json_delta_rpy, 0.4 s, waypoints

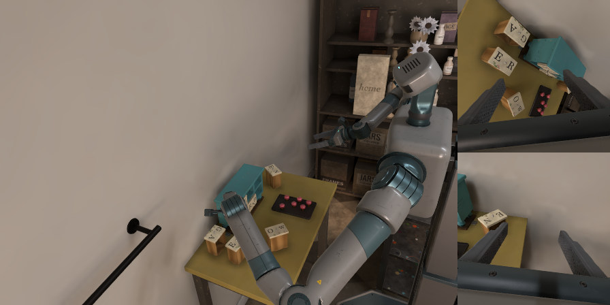R 516 -420 224, 90 0 -43, 0 -100 0, 98. L 604 292 288, 38 -56 -74, 50 -54 67, 112. Base. Camera 54 1116 1199, 46 -71 -53, -87 -48 -11

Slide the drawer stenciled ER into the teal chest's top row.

{"right": {"position": {"x": -3.1, "y": -10.9, "z": 4.0}, "rotation": {"roll": 0.0, "pitch": 0.3, "yaw": 0.1}}, "left": {"position": {"x": 23.3, "y": -21.4, "z": -100.0}, "rotation": {"roll": 30.3, "pitch": 12.7, "yaw": -28.2}}, "base": {"forward": 0.5, "left": -0.2, "turn_left": 0.0}}
